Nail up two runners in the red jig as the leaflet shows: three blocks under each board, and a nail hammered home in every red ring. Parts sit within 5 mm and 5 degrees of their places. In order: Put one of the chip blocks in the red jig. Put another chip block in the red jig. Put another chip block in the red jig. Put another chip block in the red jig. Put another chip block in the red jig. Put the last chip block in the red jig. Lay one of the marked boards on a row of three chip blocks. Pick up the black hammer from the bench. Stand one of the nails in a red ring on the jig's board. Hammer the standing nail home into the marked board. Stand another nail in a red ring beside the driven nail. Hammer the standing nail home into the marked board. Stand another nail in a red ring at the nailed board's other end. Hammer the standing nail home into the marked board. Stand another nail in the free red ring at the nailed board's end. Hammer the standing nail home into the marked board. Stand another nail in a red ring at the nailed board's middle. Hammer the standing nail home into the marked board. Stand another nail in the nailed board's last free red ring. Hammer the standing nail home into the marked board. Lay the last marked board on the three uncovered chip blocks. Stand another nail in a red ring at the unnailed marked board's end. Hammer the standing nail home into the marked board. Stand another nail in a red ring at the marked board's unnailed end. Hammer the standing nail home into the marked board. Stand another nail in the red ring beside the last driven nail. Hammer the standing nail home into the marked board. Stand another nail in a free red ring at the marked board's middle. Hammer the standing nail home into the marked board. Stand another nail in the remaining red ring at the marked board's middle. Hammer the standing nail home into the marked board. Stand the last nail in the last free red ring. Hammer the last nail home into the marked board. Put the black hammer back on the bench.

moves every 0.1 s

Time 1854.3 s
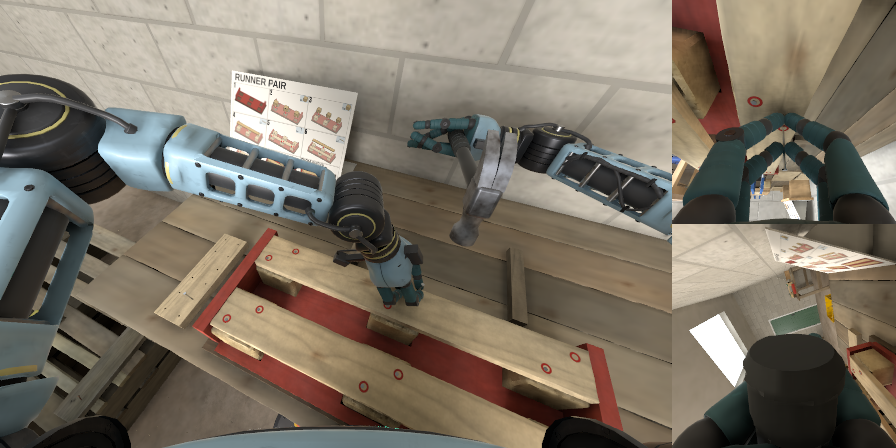C551 R543565366404499529491595471000t519524627i519533641m481508639r481490640e615553277 L532602298547588492521497598000t519507631i519493631m481492631r481508631e433532300 E500550

R495609500531501487500m500494499e482546514
R498537499508501496500e494514507
R501448497481500505500e509475493
R502411495471500508500t500532463m500498500e514458490
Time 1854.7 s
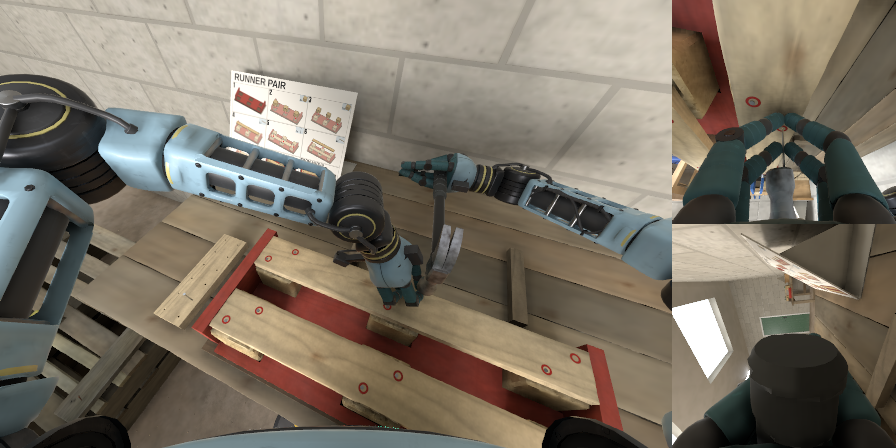C551 R542583366404500529497599488000t519523627i519533641m481510639r481490640e613560278 L532602298547588492521498598000t519507631i519493631m481491631r481508631e433532299 E500550

R501429495475500507500m500495499e508470493
R501462497483499504500e502483499
Rm500495499e499493502
R499495500
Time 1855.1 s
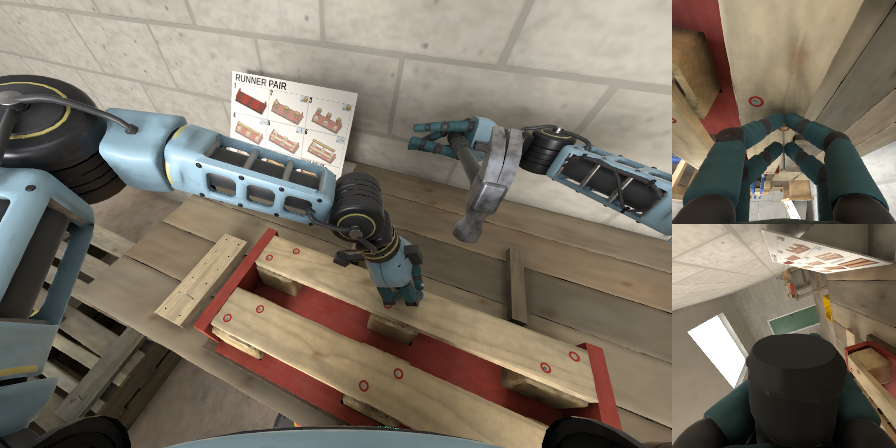C551 R543565366404500529491594468000t519523627i519533641m481514640r481490640e615552277 L532602298547588492521498598000t519507631i519493631m481492631r481508631e433532300 E500550

R498497499497500500500
hold
hold
R499498498m500491498
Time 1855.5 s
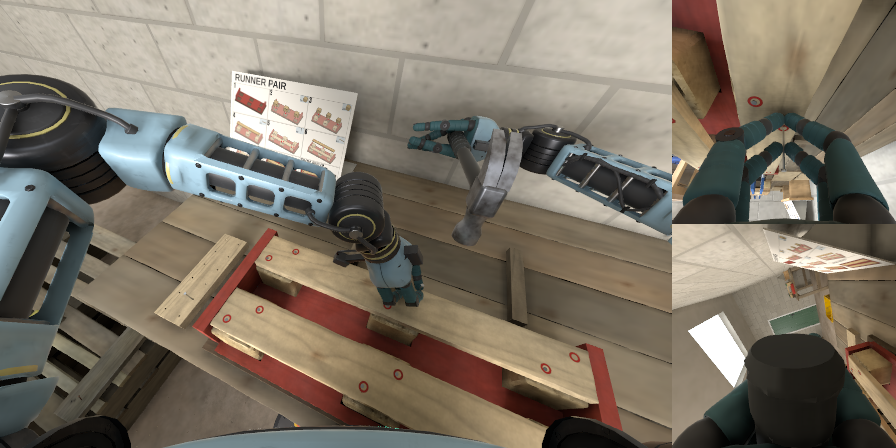C551 R543565366404500529491595470000t519523627i519533641m481515641r481490640e615552276 L532602298547588492521498598000t519507631i519493631m481492631r481508631e433532300 E500550

Rm500490498
R498525500504500497500
R496590502525501490500m500488497e485538514
R496611501531502488500t499532463e481549515
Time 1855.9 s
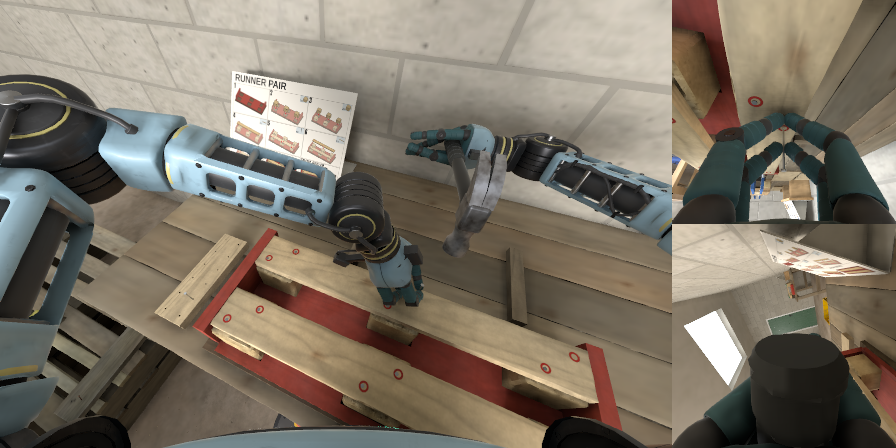C551 R543574367404500529494598480000t519523627i519533641m481510640r481490640e614557278 L532602298547588492521497598000t519507631i519493631m481492631r481508631e433532300 E500550

R499540499508501495500m500491498e494516506
R502450497481500504500e509476494
R502411495471500508500e514460491
R501428494475500507500m500493498e509470493 L498499497
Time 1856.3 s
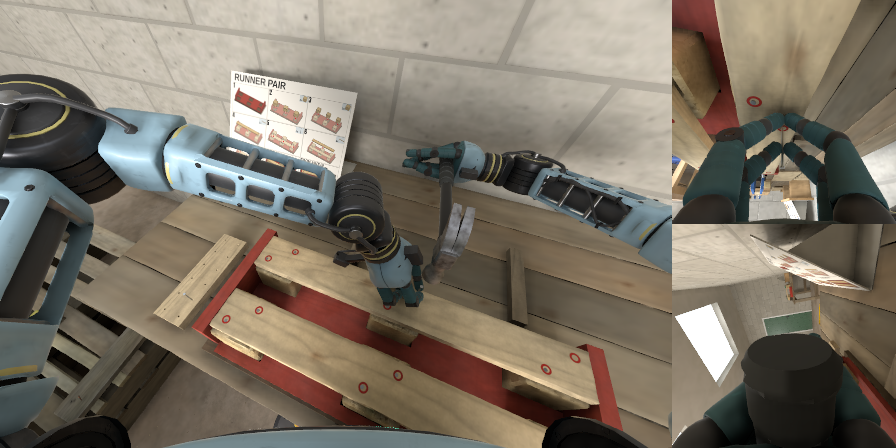C551 R543575366404500529494598480000t518523627i519533641m481510640r481490640e614557277 L532602298547588492521498598000t519507631i519493631m481491631r481507631e433532300 E500550

R500462497483499504500e503483497
Rt500533463m500494498e499493502
R499495500
Rm500493498
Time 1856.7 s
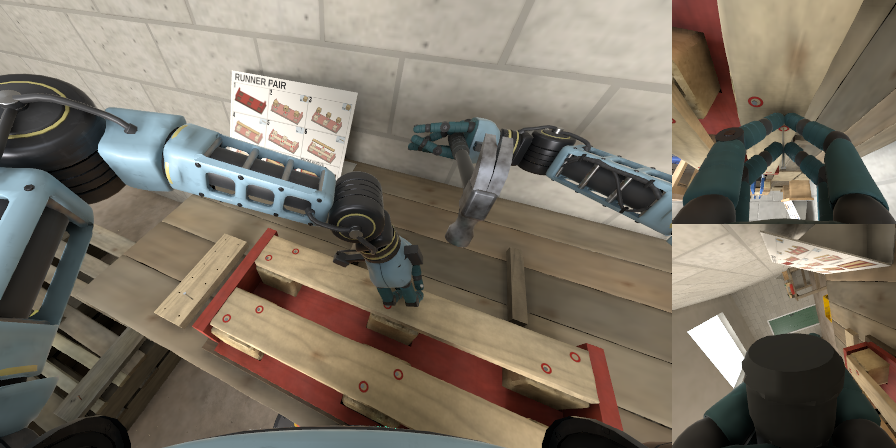C551 R543566366404500528491595469000t518523627i519532641m481509639r481490640e615552276 L532602298547588492521498598000t519507631i519493631m481492631r481508631e433532300 E500550

Rm500492498
R500498498
R502498497t501533463
R501523497504501497500
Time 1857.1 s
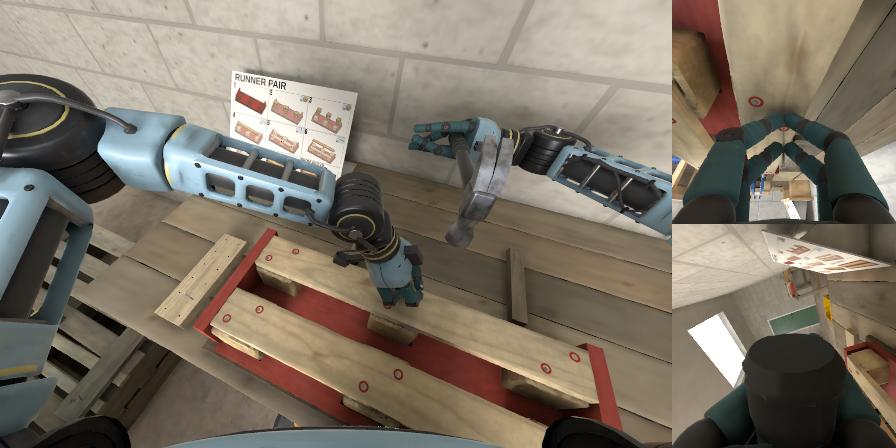C551 R544565366404500528491595470000t518523627i519532641m481508639r481490640e615553276 L532602298547588492521498598000t519507631i519493631m481492631r481508631e433532300 E500550

R497586499525501490500e488536510
R495607499531501488500e482546515
R497536499508500496500e494514505
R501448497481500505500m500495499e509476493
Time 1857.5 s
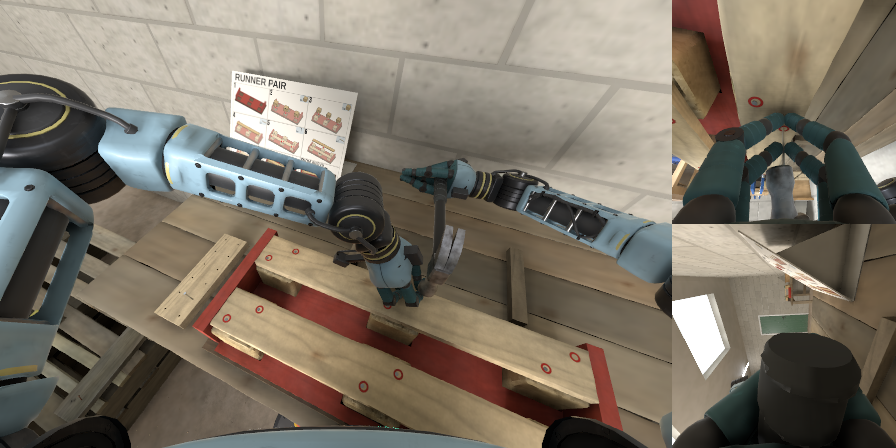C551 R543590366404500529498600495000t519523627i519533641m481504638r481490640e611563279 L532602298547588492521498598000t519507631i519493631m481491631r481508631e433532299 E500550

R502412495471500508500m500498500e514461489
R500455495483500504500t500533463m500495499e506480495
R497552500513501494500m500495499e489521512
R495595502527501490500m500497500e482541515
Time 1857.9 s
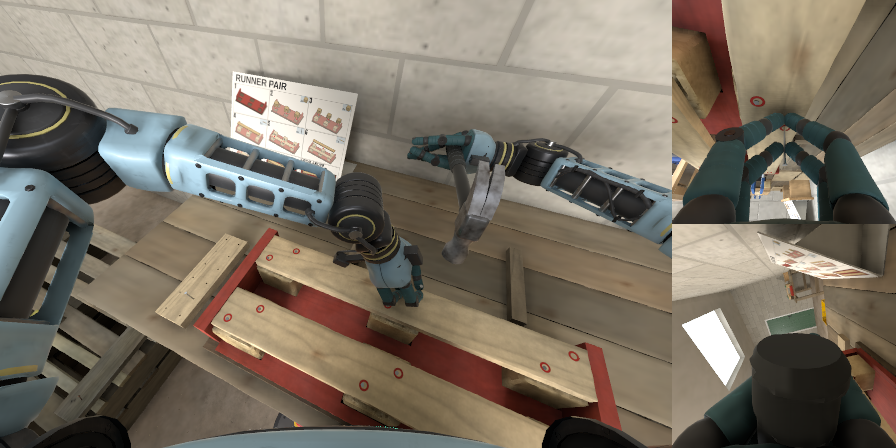C551 R544575366404501529495598481000t519523627i519533641m481508639r481490640e615557278 L532602298547588492521497598000t519507631i519493631m481492631r481509631e433532301 E500550

R498535501508500497500e493514507
R501447497481500505500m500497500e509477493
R502410494471500508500e515461488
R501427494475500507500m500495499e509469493
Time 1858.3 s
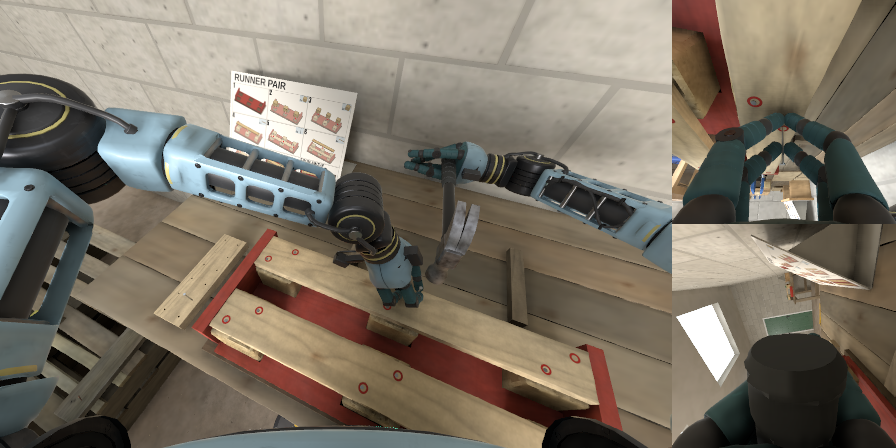C551 R544575365404500529494598480000t519523627i519533641m481515641r481490640e615556276 L532602298547588492521498598000t519507631i519493631m481491631r481507631e433532300 E500550

R501462497484499504500e502483499
R500485500e499492502
Rm500493499e498498503
hold
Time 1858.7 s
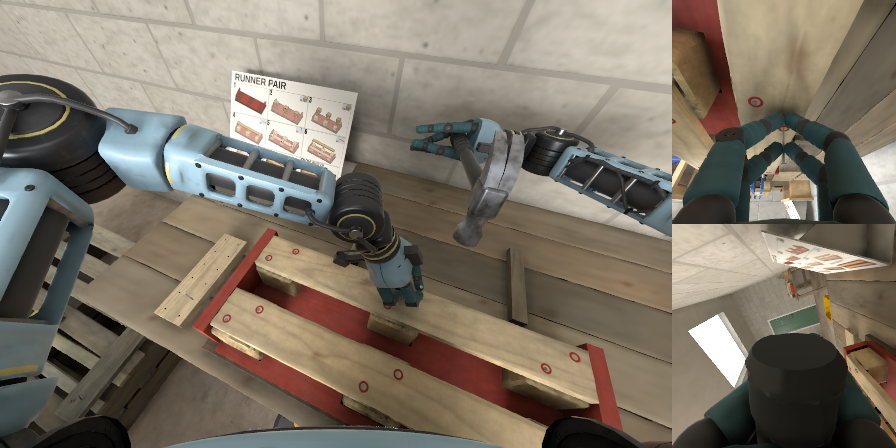C551 R544565365404500528491595469000t519523627i519533641m481516641r481490640e616552276 L532602298547588492521498598000t519507631i519493631m481492631r481508631e433532300 E500550

Rm500491499
Rm500490498
hold
Rt499533463m500490498 Lt500502500i500498500m500499500r500501500
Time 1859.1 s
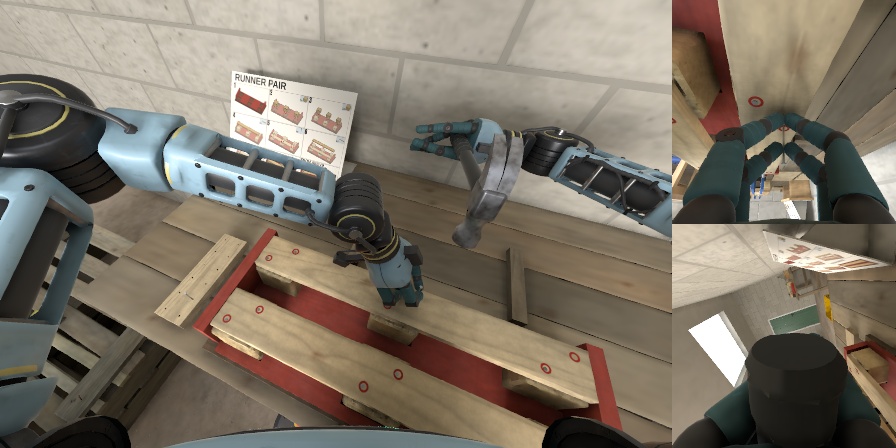C551 R544565365404499528491595470000t519523627i519533641m481514640r481490640e616552276 L532602298547588492521498598000t519507631i519493631m481492631r481508631e433532300 E500550

Rm500488497 Lt500505500i500495500m500496500r500505500
Rm500488497 Lt500506500i500493500m500495500r500506500
Rm500488497
Rm500489497 Lm500497500
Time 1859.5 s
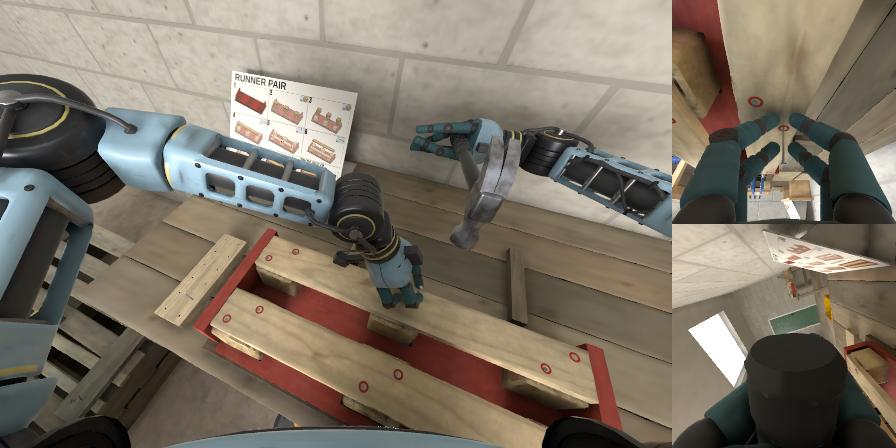C551 R544565365404499528491595470000t518523627i519533641m481509639r481490640e616552276 L532602298547588492521498598010t519513631i519487631m481487631r481513631e433532300 E500550

Rm500491498 L495498500500500499500t500509500i500491500m500490500r500509500
L484496502t500521500i500480500m500479500r500521500
R498499499496500499500t500533463 L470492505499500497500t500523500i500477500m500477500r500523500
R496502499498500499500m500491498 L456487509496500492500i500483500
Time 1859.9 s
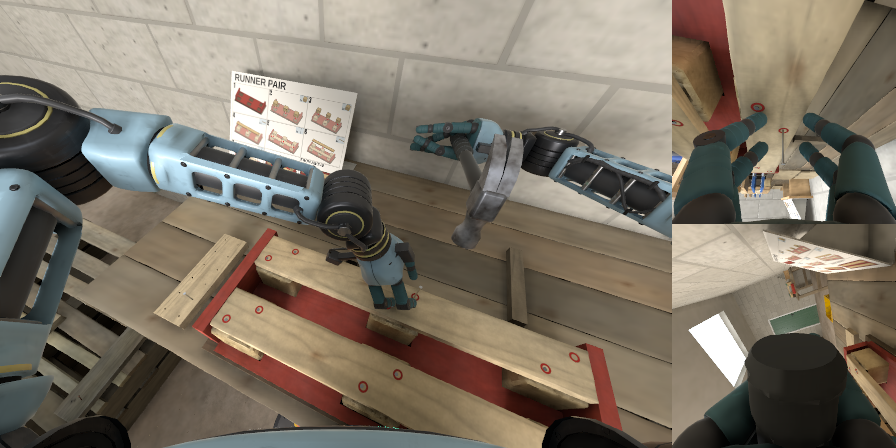C551 R544565365404499528491595470000t518523627i519533641m481509639r481490640e615552276 L528601299548587492521497598044t519531631i519471631m481471631r481529632e427532299 E500550

R493506500500499497500m500492498 L454485510495500490500t500507500
R489513501504498496500 L467489507496500492500
R486519502508497494500
R486523503510497494500t501533463m500493499
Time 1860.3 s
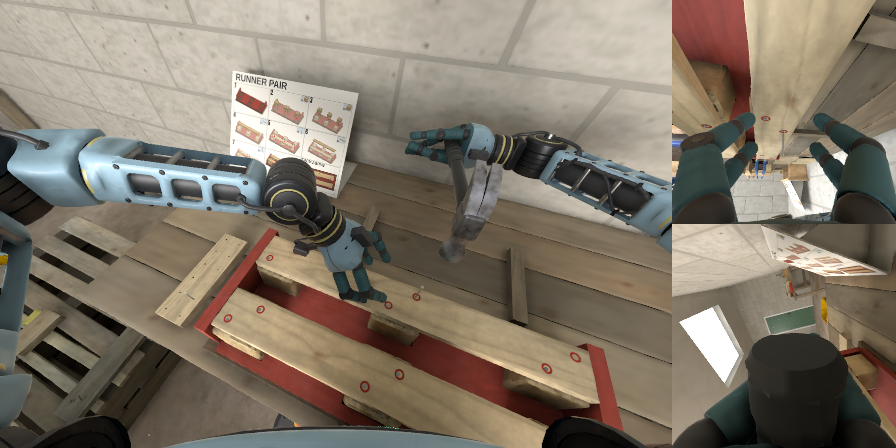C551 R542570366404501526495598479000t518523627i519533641m481508639r481490640e615554278 L517597301557581488521499598060t519538631i519462631m481462631r481538631e412537294 E500550

R487522503509497494500
R490513501m500493499
R494504499499499498500
hold
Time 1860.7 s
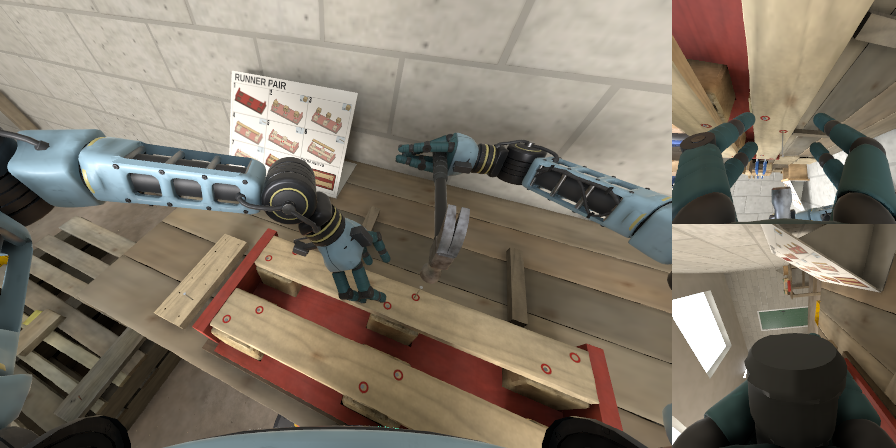C551 R538576367403502524500600491000t519523627i519533641m481514640r481490640e611557281 L516597301556582488521500598060t519538631i519462631m481462631r481538631e411537294 E500550

Rm500488497
hold
R499483497492500502500e501491500
R497445492484500507500t500533463e507479494
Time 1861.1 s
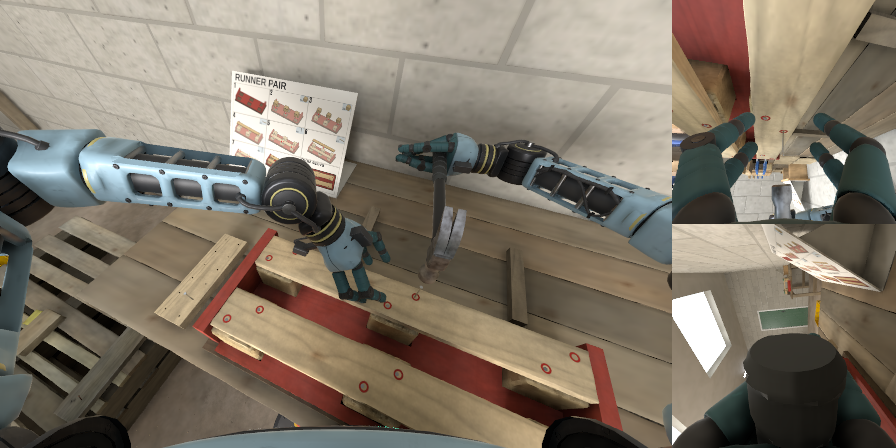C551 R538575367403502524500600491000t519523627i519533641m481510639r481490640e611557281 L516597301556582488521500598060t519538631i519462631m481462631r481538631e411537294 E500550

R494448491488500508500e506483495
R490528501513501500500m500490498e490518510
R488601509532502492500m500491498e474550520
R492601511530503491500m500495499e474549520
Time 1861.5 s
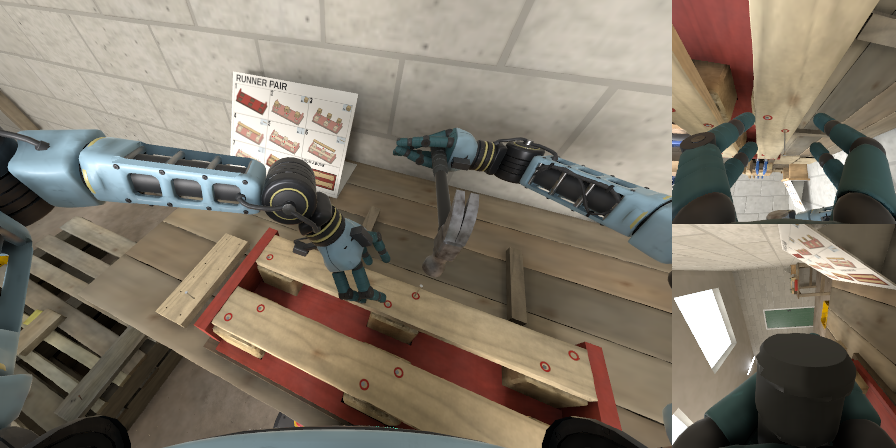C551 R536578368403497524497600502000t519523627i519533641m481506639r481490640e610560283 L516597302557582488521499598060t519538631i519462631m481462631r481538631e412537296 E500550

R498526503506502498500e494514504
R505422490473499506500t499532464m500498500e519463487
R506398484467498508500m500502500e523452484
R500485495496500500500m500503501e501492502
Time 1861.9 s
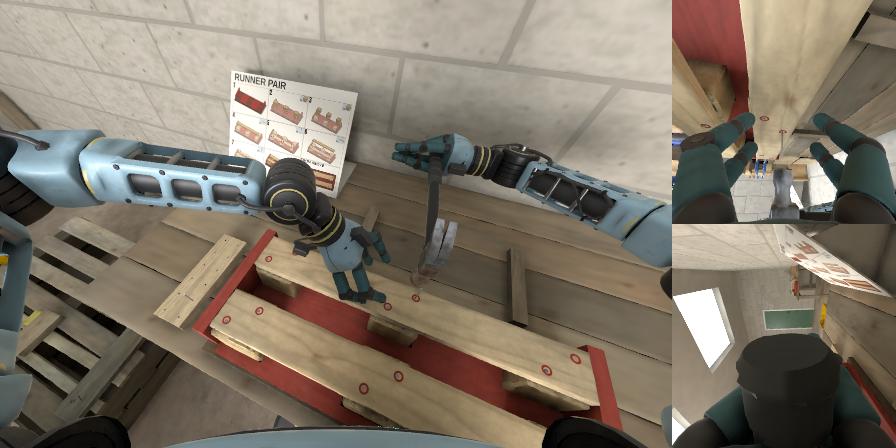C551 R536569366403496525494600493000t518523627i519532641m481512640r481489640e612557280 L516597301556582488521500598060t519538631i519462631m481462631r481538631e411537294 E500550

R493579506522502492500t500533463i500457491m500498499e477537519
R493596511527502491500i500455490e474546520
R498527504507501498500i500452489e493514505
R504422491474499506500i500448488e519463487
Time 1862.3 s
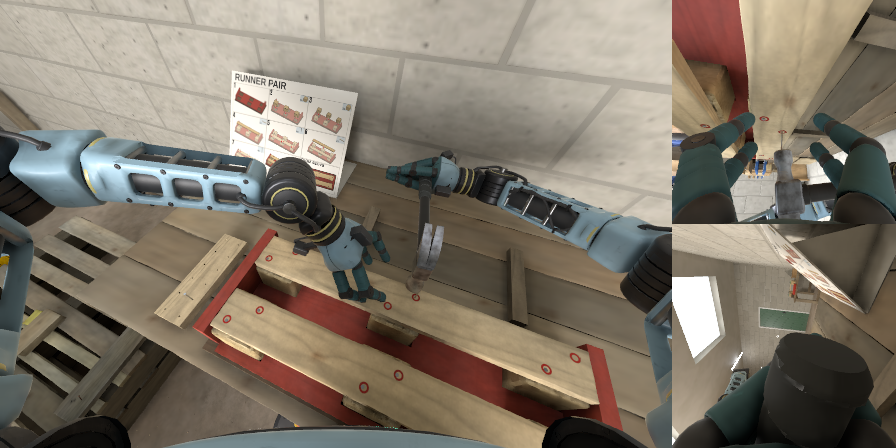C551 R535590368403497525500599511000t518524626i519535641m481510640r481489640e607565283 L516597301556582488521500598060t519538631i519462631m481462631r481538631e411537293 E500550

R506397484467498508500i500445486e523451485
R500484494496500501500i500443485m500497499e501495501
R494579507523502493500t500532463i500450488m500491498e476539519
R493596512527502492500i500448487m500495499e473546520
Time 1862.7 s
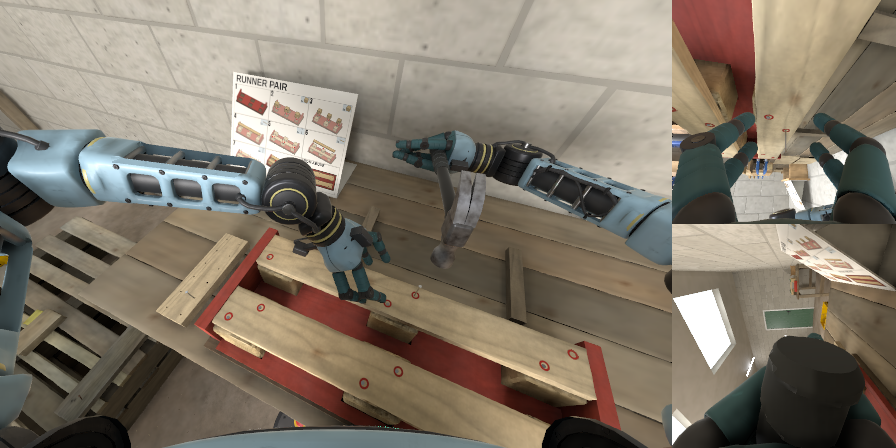C551 R536578368403497525497600501000t518524626i519534641m481510640r481490640e610561284 L516597302557582488521499598060t519538631i519462631m481462631r481538631e412537296 E500550

R498528505507501498500i500445486m500499500e492513506
R504422490474499506500i500443484e520462487
R505397484467498508500i500442483m500501500e524453483
R500484494496500500500i500446486e502494499
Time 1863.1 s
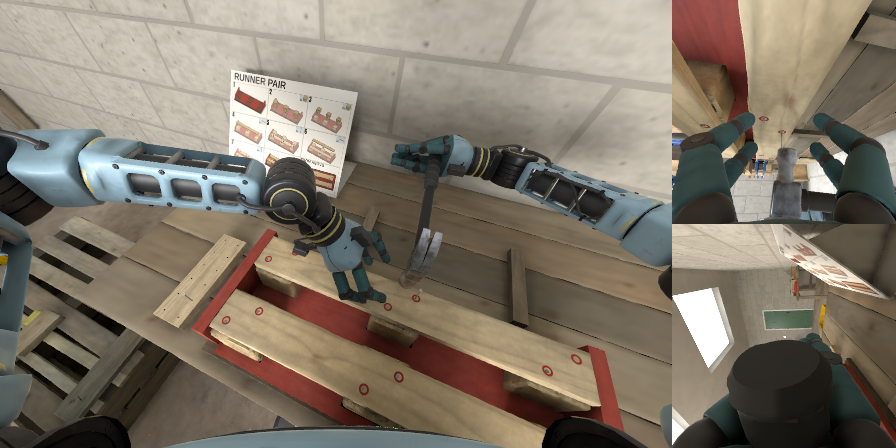C551 R536570366403496525494600493000t518523627i519532641m481519641r481490640e612557280 L516597301556582488521500598060t519538631i519462631m481462631r481538631e411536294 E500550

R494579506522502492500i500471497m500490498e476538519
R493596512527502491500i500468496e472546521
R497529505506501498500i500464495m500498500e492513506
R504423491474498507500i500458494e519462488
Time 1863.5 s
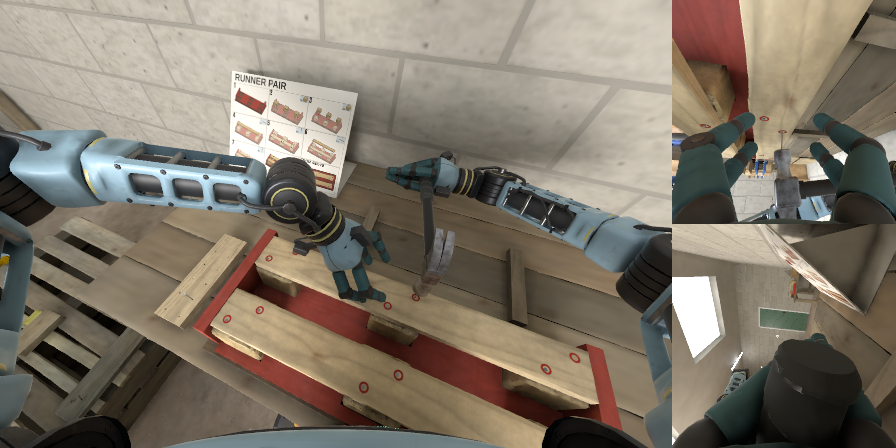C551 R535591369403497525500599511000t518526625i519538641m481510639r481490640e606566284 L516598301556582488521500598060t519538631i519462631m481462631r481538631e411537293 E500550

R505398484467498508500t501530465i500454493e524451485
R500484494497500500500i500452492m500499500e502495499
R494578506523502492500i500462496m500494499e476539518
R494596512527502492500i500459494m500495499e472547519
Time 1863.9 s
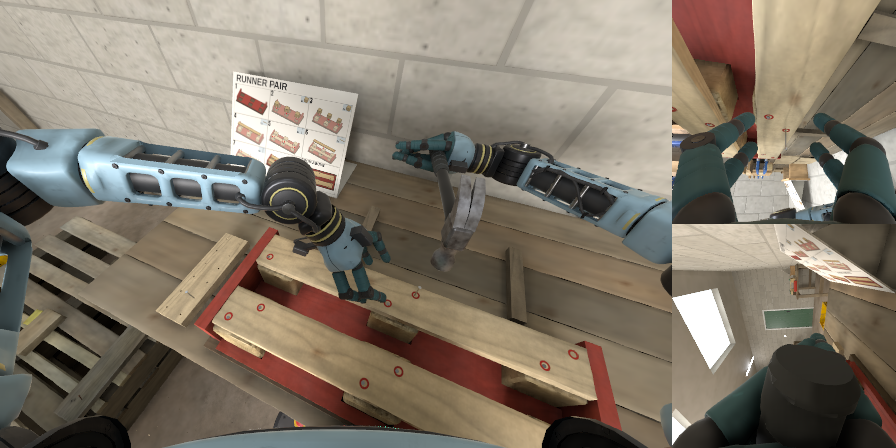C551 R536579369403498525498600501000t519526625i519538641m481512640r481490640e609561285 L516597302557582488521499598060t519538631i519462631m481462631r481538631e412537296 E500550

R498544505509502496500i500455493m500498499e489519508
R504478494485501499500i500452492e512481493
R507449485474500499500i500450491e521465487
R507456487479499500500t500530465i500447489e514472492
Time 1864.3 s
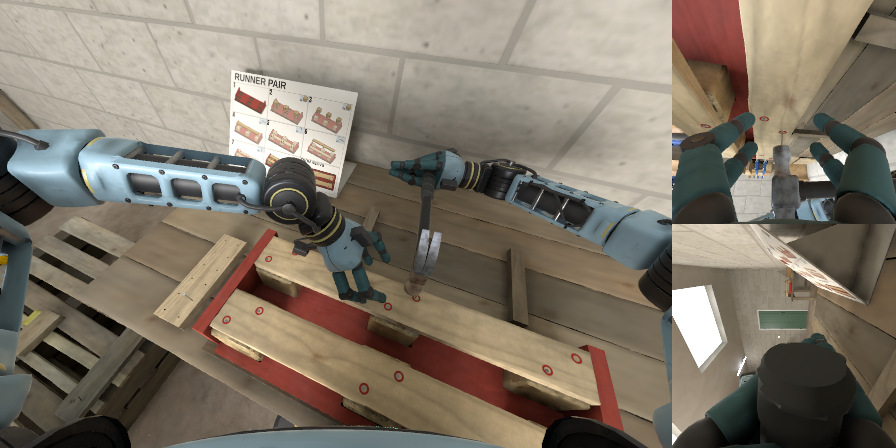C551 R537584367403501525501600497000t519526625i519537641m481513640r481490640e610561282 L516597301557582488521500598060t519538631i519462631m481462631r481538631e411536294 E500550

Ri500445488m500497500e504487498
Ri500442486
Ri500441485m500493499
R498498499496500500500t500531465i500441484m500490499
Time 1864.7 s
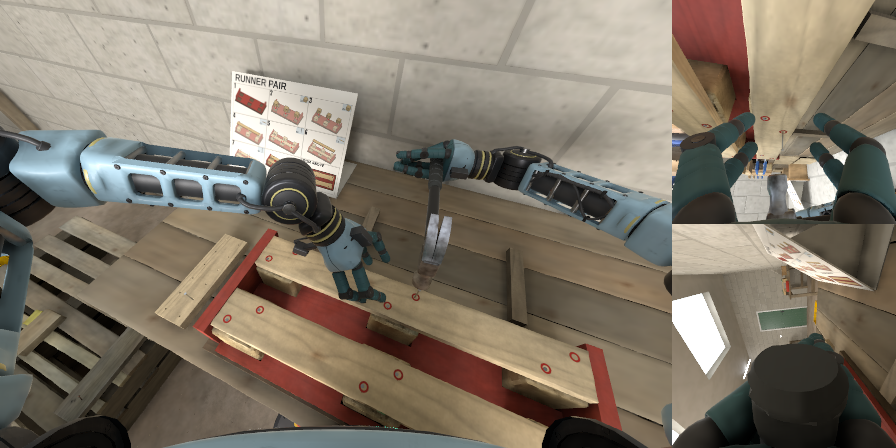C551 R538580366403503524501600490000t519525626i519535641m481518641r481490640e611558281 L516598301556582488521500598060t519538631i519462631m481462631r481538631e411537294 E500550

Rm500489498
Ri500441483m500488498
R499482498492500502500m500489498
R499443495485499509500t499531465i500441482
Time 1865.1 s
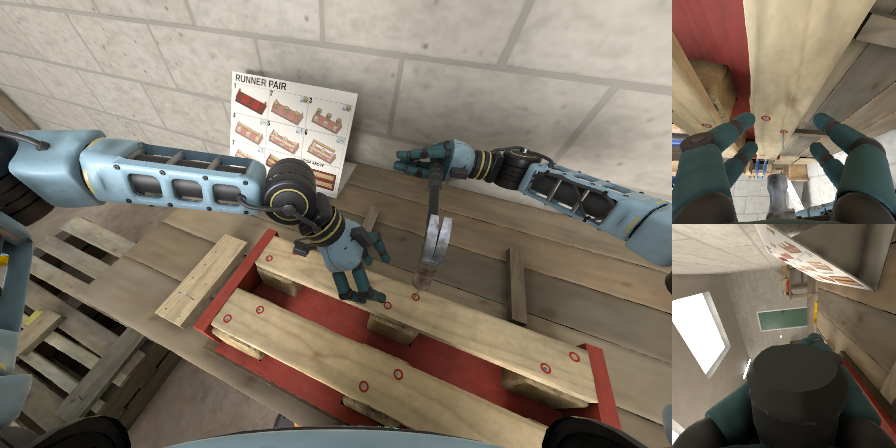C551 R538578366403503524500599490000t519524627i519534641m481516640r481490640e611558281 L516597301556582488521500598060t519538631i519462631m481462631r481538631e411537294 E500550

R497445496490499511500i500441482e504487497
R492524504514501502500m500489498e487521513
R489598511533503493500t500532464m500490498e469551525
R492599511530503492500m500489498e470550521
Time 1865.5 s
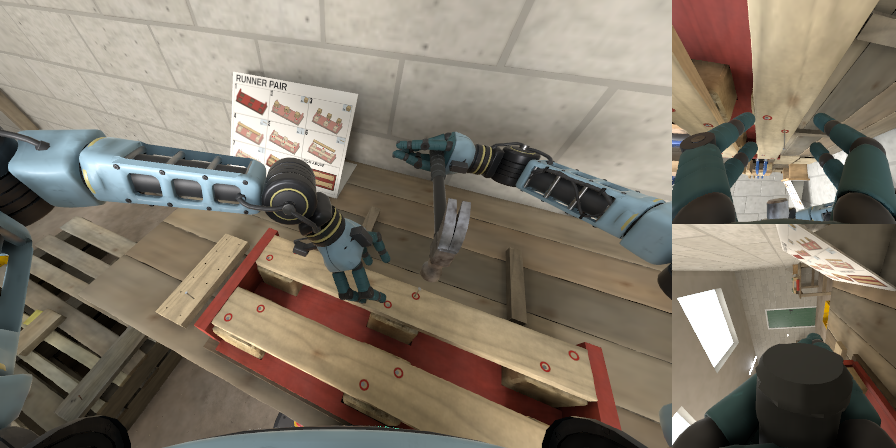C551 R536580368403495524495600502000t518523627i519533641m481510639r481490640e609562284 L516597302557582488521499598060t519538631i519462631m481462631r481538631e411537295 E500550

R498528503506501498500m500490498e491515507
R505423490473499506500t500532463m500498500e522463486
R506398484468498508500t500532464m500502500e527452482
R500485495498500500500m500501500e502493500
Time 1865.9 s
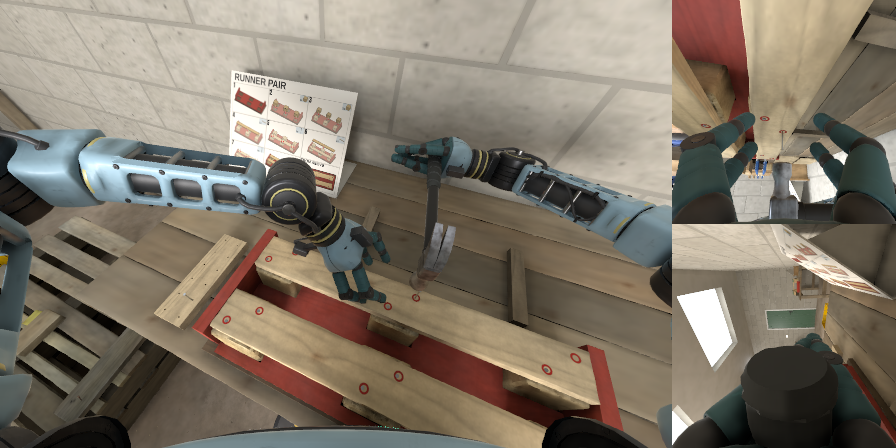C551 R537571367403494525492599493000t518523627i519532641m481513640r481489640e611558281 L516597301557582488521500598060t519538631i519462631m481462631r481538631e411537294 E500550

R494579506524502492500t500533463i500453489m500496499e474539519
R492596512527502491500i500451488e469547522
R497527504506501498500i500448487m500502500e492511506
R504422490474499506500i500444485e522462488
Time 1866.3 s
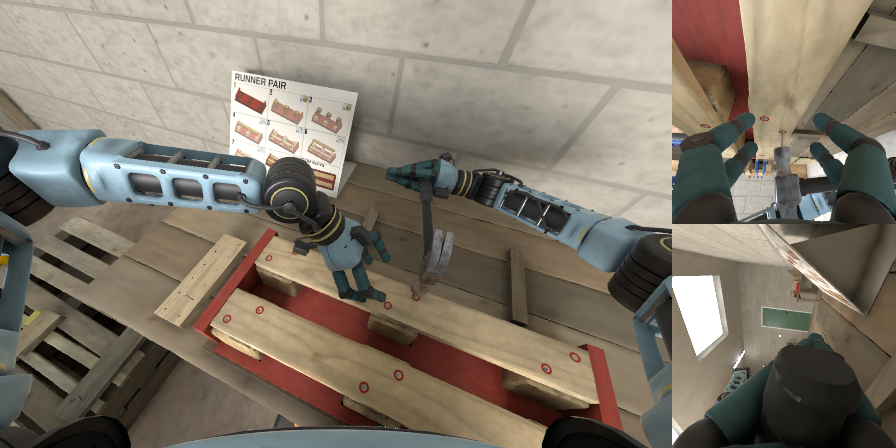C551 R535591369403494524497599512000t518524626i519534641m481509640r481489640e605567284 L516597301556582488521500598060t519538631i519462631m481462631r481538631e411537293 E500550

R506397483468498508500i500442484e528452482
R500485494497500500500i500441483m500497499e502494500
R494579507523502493500i500449488m500491498e473538519
R493596512527503492500i500447486m500495499e469546522
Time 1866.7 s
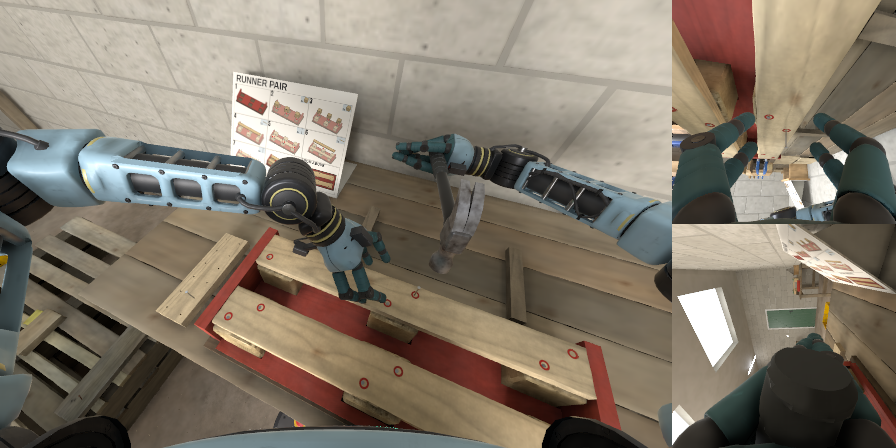C551 R536580369403495524495600503000t518524626i519534641m481510640r481489640e608562285 L516597302557582488521499598060t519538631i519462631m481462631r481538631e411537296 E500550

R497527505507501498500i500444485m500499500e491513506
R504422490475499506500i500442484m500501500e523462486
R505397483468498508500i500441483e529452481
R500485493497500500500i500441482e503494499
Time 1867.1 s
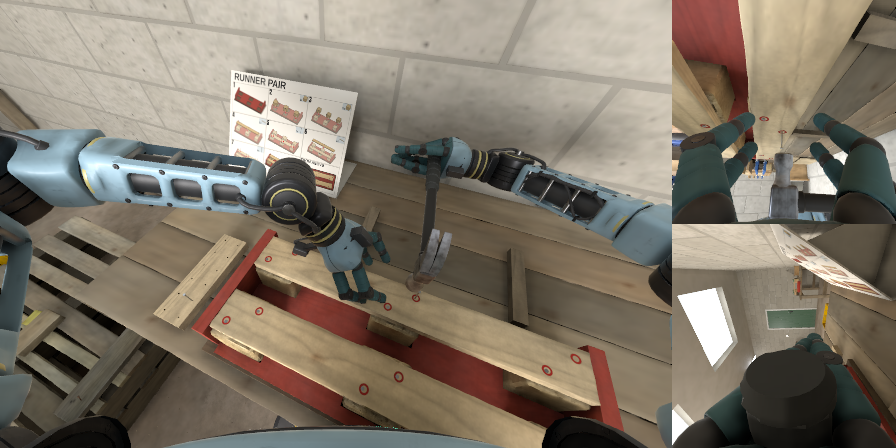C551 R537572367403494525492599494000t518523627i519533641m481518640r481490640e611558281 L516597301557582488521500598060t519538631i519462631m481462631r481538631e411536294 E500550

R493579507523502492500i500441482m500492499e472541520
R493597512527502491500e468548522
R497528505507501498500e491513505
R504422490475499506500e523462487
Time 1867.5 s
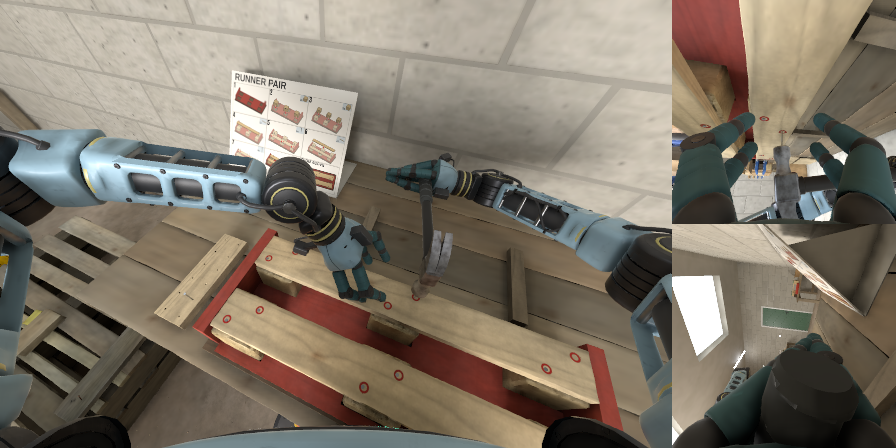C551 R536592370403494524497599513000t518523627i519533641m481510640r481489640e604567285 L516597302556582488521500598060t519538631i519462631m481462631r481538631e411537294 E500550

R506396483468498508500e529450482
R500484494497501500500t501532464e503494500
R494578507523503493500m500496500e473539520
R493596512527502491500i500442482m500496499e468547522
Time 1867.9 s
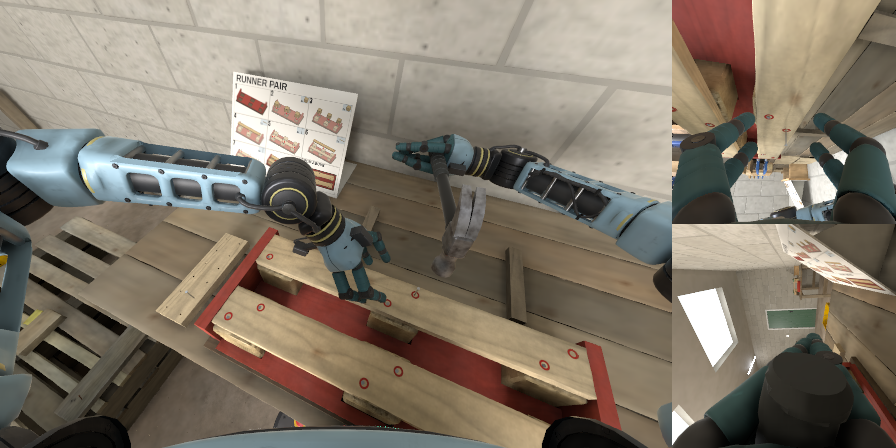C551 R536581369403494525495600503000t519523627i519532641m481512640r481489640e608562285 L516597302557582488521499598060t519538631i519462631m481462631r481538631e412537296 E500550

R497527505507501498500m500498500e491513506
R503422491475499506500e523462486
R505396484468498508500e529451481
R501484493497500500500t500533463e503495499
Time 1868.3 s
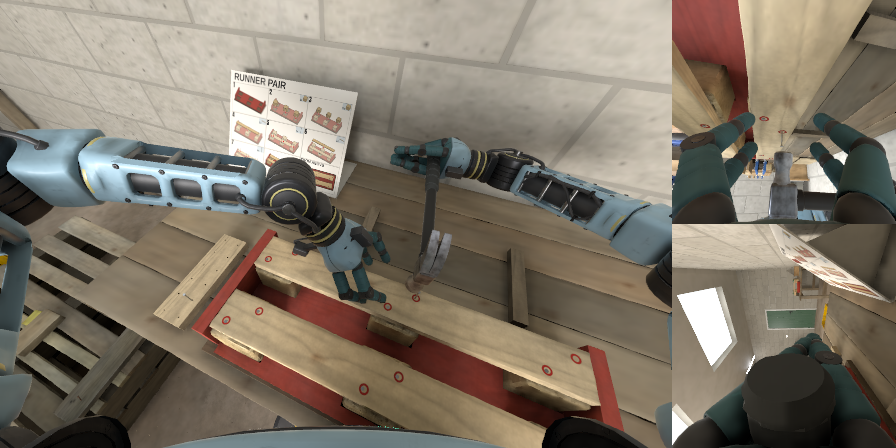C551 R537572367403494525492600495000t519523627i519532641m481519641r481489640e611558281 L516597301557582488521500598060t519538631i519462631m481462631r481538631e411536294 E500550

R494578506523502492500t500533462e473539519
R493597512527502491500m500495499e468548521
R497528505507501498500m500498499e490514508
R504422491474499506500m500501500e523461487
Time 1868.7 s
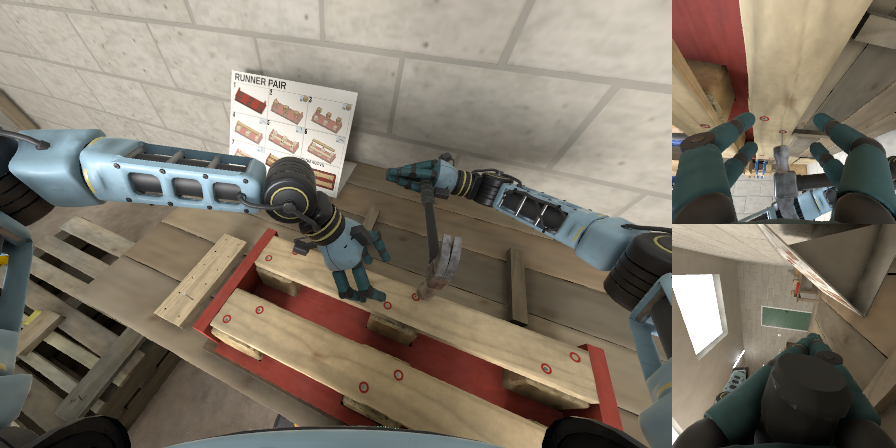C551 R536592369403494524497599513000t519523627i519533641m481509640r481489640e604567285 L516597301556582488521500598060t519538631i519462631m481462631r481538631e411537293 E500550

R505396484468499508500m500501500e530450481
R499484494497501500500e503494500
R493578507523503493500i500461493m500496500e473540518
R493597512527502491500t499533463i500458492m500495499e468548520
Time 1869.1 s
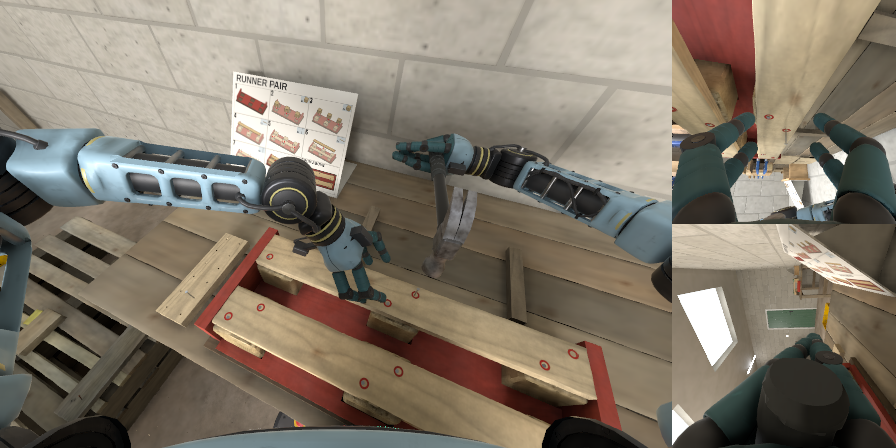C551 R537575369403495525494600498000t519523627i519533641m481513640r481489640e608562286 L516597302557582488521499598060t519538631i519462631m481462631r481538631e412537296 E500550

R498528505507501498500i500455491e491514505
R504423490475498506500i500451490m500497499e523461486
R505396483468498508500i500448488e529450483
R499485494497500500500i500445487e502494500
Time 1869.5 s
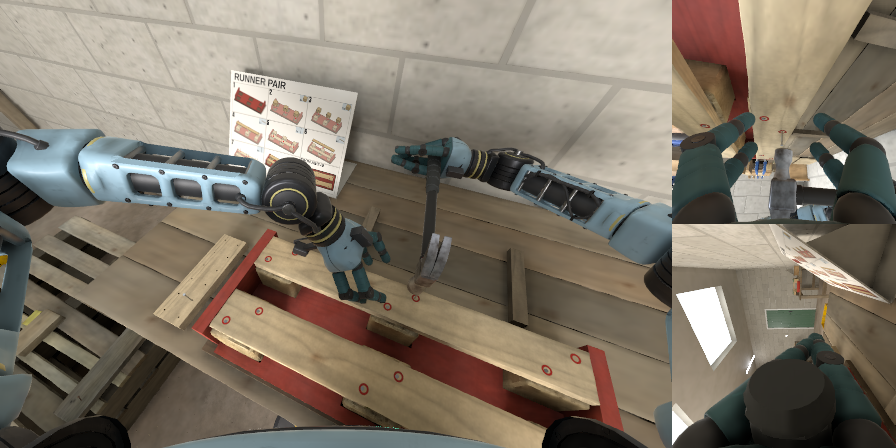C551 R537578368403495524494600499000t518524626i519535641m481515640r481489640e610558281 L516597301556582488521500598060t519538631i519462631m481462631r481538631e411536293 E500550

R493578507523502493500i500443485m500496500e471541520
R493597512527502492500i500442484m500496500e467547521
R497528505506501498500i500441483m500498500e491513505
R504422490474499506500e525461485
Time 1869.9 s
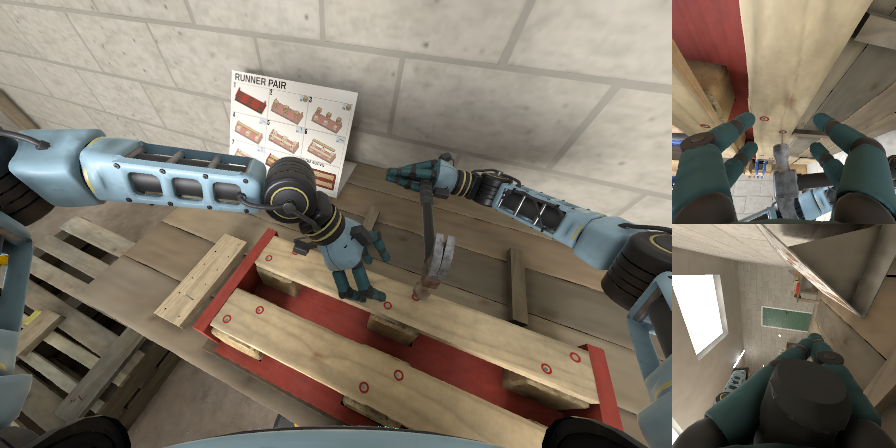C551 R536592370403494524497599513000t518524626i519534641m481511640r481489640e603567286 L516597301556582488521500598060t519538631i519462631m481462631r481538631e411537293 E500550

R505396483468498508500t500532464i500440482m500499500e530450482
R500484494497501500500i500441482m500501500e503494500
R493579507523502492500m500494499e471540519
R493597512527503491500t500532464m500497500e467548522
